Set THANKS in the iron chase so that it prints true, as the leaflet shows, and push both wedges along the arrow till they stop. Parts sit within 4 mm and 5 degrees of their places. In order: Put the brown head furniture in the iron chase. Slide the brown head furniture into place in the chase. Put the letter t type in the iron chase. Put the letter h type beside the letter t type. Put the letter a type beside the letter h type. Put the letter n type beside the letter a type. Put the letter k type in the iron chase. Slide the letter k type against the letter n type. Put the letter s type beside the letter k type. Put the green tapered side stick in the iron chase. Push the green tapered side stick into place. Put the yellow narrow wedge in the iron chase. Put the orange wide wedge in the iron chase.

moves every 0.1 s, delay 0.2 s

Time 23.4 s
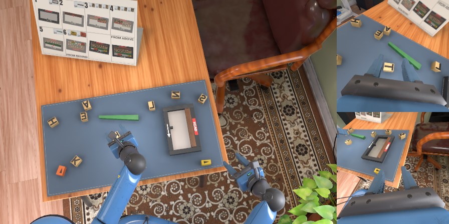C572 R561843315455557568583500555046e543823210 L450850346458561567584499554052e438823236

L500506500
hold
hold
hold
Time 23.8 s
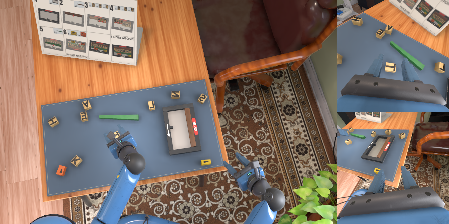C572 R561843315455557568584500555046e543823210 L449852346457562566584500554052e438823236

L500507500
L499514500
L499517499
L500516499
L500511500
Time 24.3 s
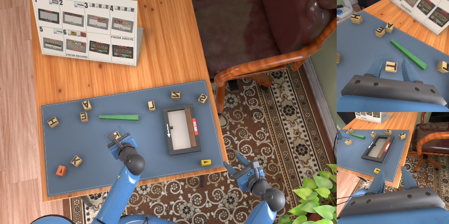C572 R561843315455557568584500555046e543823210 L449855346457562566584500555052e438823236

L500506500
L500503500
hold
hold
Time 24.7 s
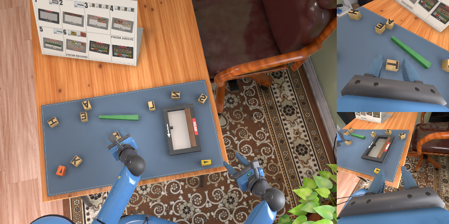C572 R561843315455557568584500555046e543823210 L449859345457562566584500555052e438823235

L500501500500500501477
hold
L500501500500500500500
hold
hold
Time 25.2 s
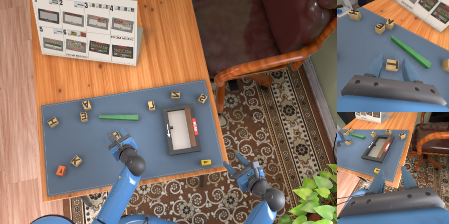C572 R561843315455557568584500555046e543823210 L449859345457561566584501554052e438823236

hold
hold
hold
hold
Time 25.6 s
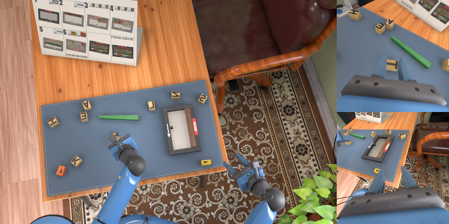C572 R561843315455557568584500555046e543823210 L449859345457561566584500554033e438823236

hold
L500497500
L501492500
L504484500500501500500
L509478499500502500500
L524479497500505500500
L540484496500508500500
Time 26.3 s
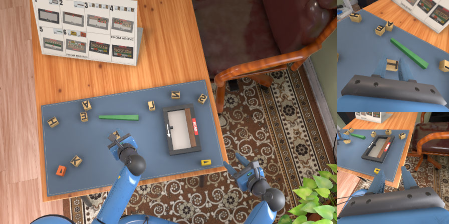C572 R561843316455557568584500555046e543823210 L449856345457561566584500554033e438823236

L547489496500509500500
L550492496500510500500
L551496495500510500500
L550498494500510500500
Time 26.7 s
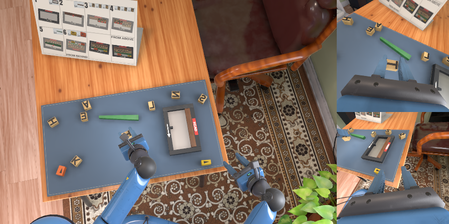C572 R561843315455557568584500555046e543823210 L462848344463561570588500547033e438823239

L550499494500510499500
L551500495500509499500
L551502495499508500500
L550504494499508500500
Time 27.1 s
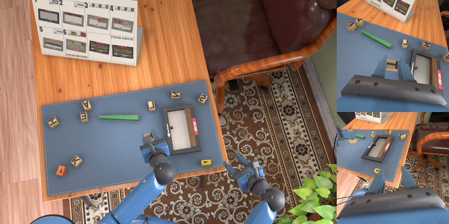C572 R561843316455557568584500555046e543823210 L487845341475561575595500531033e443823244

L548505494500508500500
L544506495500507500500
L534508496500505499500
L524508497500503499500
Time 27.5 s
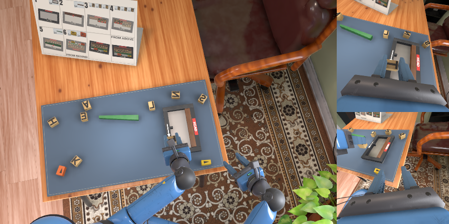C572 R561843316455557568584500555046e543823210 L509846338484561577598501520033e452823249

L514507498
L506506499499501500500
L502506500
L500505500
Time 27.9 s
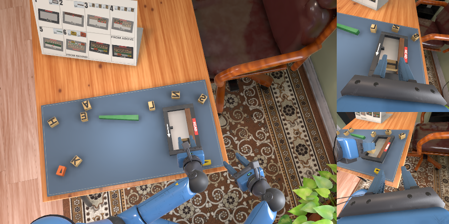C572 R561843315455557568584500555046e543823210 L520849337488561578599500515033e458821252

L500503500
L500502500
hold
hold
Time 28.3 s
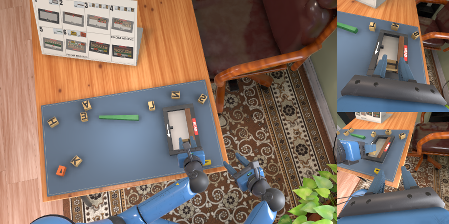C572 R561843315455557568584500555046e543823210 L520850337488562578599501515033e458821252

L500506500501500500500
L500511500501500499500
L500514499
L500514500
L500511500
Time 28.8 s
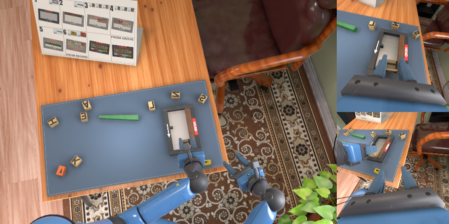C572 R561843315455557568584500555046e543823210 L520853337488561578599500515033e458821252

L501506499
L503503498
L504502497
L502502498
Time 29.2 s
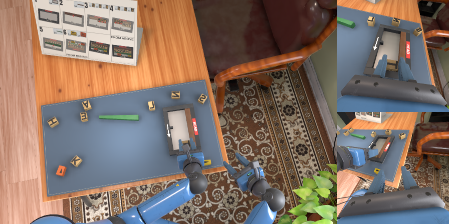C572 R561843316455557568584500555046e543823210 L521857337489561578599500515033e458821251

hold
L500502500
hold
hold
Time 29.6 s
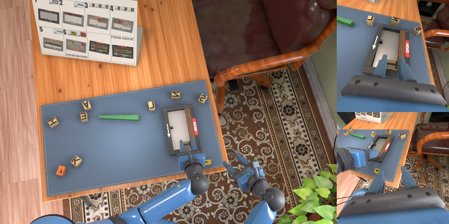C572 R561843316455557568583500555046e543823210 L521857336489561578599500515033e458821252

L500500500
L500500500500500500510
L500501500500500500509
hold
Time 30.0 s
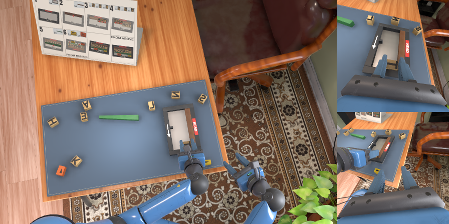C572 R561843315455557568584500555046e543823210 L521857336489561578599500515033e458821252

hold
hold
hold
L500500500
L500496500
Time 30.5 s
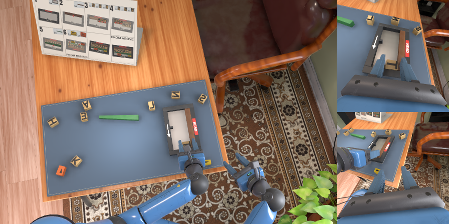C572 R561843315455557568584500555046e543823210 L521857336489561578599500515042e458821252

L499492500
L492487501
L482484503500499500510
L467487506501498500500
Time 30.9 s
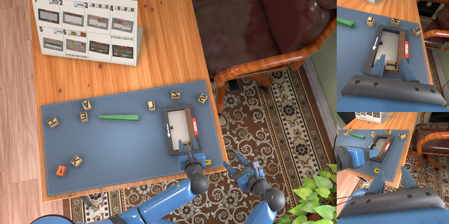C572 R561843316455557568584500555046e543823210 L521855336489561578599500514042e458821251

L454491508501497501500
L448493509501496501500
L448495510502496500500
L448497510502495500500
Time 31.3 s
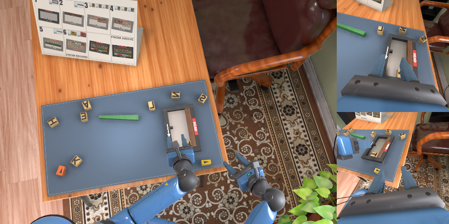C572 R562843315455557568583500555046e543823210 L511850338487561578599500516042e450823248

L448497509502494501500
L448497509502494501500
L447498509501494501500
L447499509501493501500
